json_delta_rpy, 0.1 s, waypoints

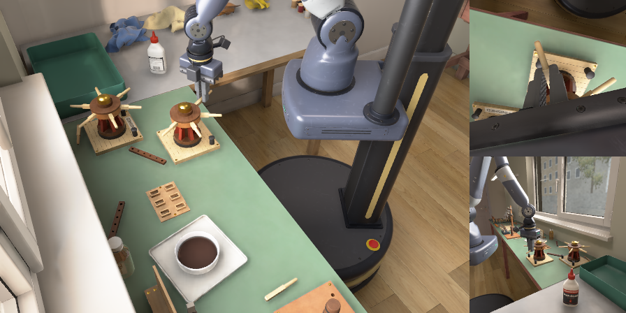R 405 28 111, 0 0 -100, -86 51 0, 8. Base. Camera 302 968 833, 1 -70 -72, -100 -2 1

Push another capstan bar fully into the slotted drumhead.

{"arm": {"position": {"x": 7.8, "y": 12.1, "z": 0.0}, "rotation": {"roll": 0.0, "pitch": 0.1, "yaw": -0.2}, "grip": 0.00}}
